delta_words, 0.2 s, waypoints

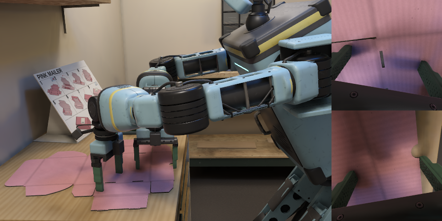R -49 444 1047, -3 100 1, 100 3 2, 103. L -179 443 962, -1 100 0, 32 0 95, 110. Base. Camera 457, -1 25 97, 100 4 0

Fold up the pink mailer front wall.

R left 10 up 3 away 1 cw 1 tipleft 1 close 2 L right 1 down 17 tipnear 1 open 1 B500500500
